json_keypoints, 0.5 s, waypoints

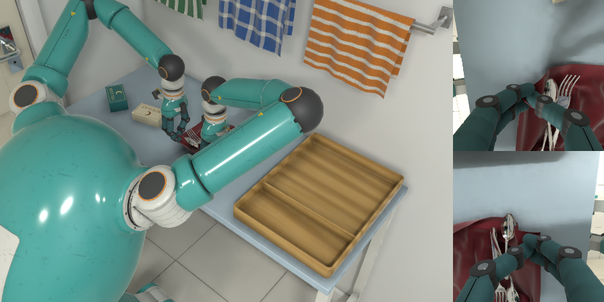R 405 -94 60, -1 0 -100, -100 1 1, 0, tips 0 -2 145, 12 1 147, -12 8 145. L 407 61 60, 0 -1 -100, 100 -1 0, 0, tips 0 6 146, 12 -1 147, -12 -6 147. Base. Camera -294 -730 966, 56 47 -68, 65 -76 1
{"right": {"points": [406.8, -94.7, 180.4, 415.4, -94.6, 60.3, 395.5, -94.3, 60.5], "thumb": [0.0, -2.5, 144.6], "index": [11.5, 1.1, 147.0], "middle": [-11.5, 7.9, 145.0]}, "left": {"points": [407.1, 61.4, 180.3, 416.7, 60.5, 60.3, 396.7, 60.6, 60.3], "thumb": [0.0, 6.1, 145.7], "index": [11.5, -0.6, 146.8], "middle": [-11.5, -5.6, 146.9]}, "base": [0.0, 0.0, 0.000]}

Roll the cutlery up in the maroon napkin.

{"right": {"points": [407.7, -96.0, 180.6, 416.4, -96.0, 60.5, 396.4, -95.7, 60.7], "thumb": [0.0, 5.9, 140.5], "index": [11.5, -8.1, 142.7], "middle": [-11.5, 4.4, 144.0]}, "left": {"points": [407.5, 61.4, 181.2, 417.5, 60.8, 61.2, 397.5, 60.9, 61.2], "thumb": [0.0, -4.8, 140.7], "index": [11.5, 8.2, 142.6], "middle": [-11.5, 3.4, 142.9]}, "base": [0.2, 0.0, 0.000]}
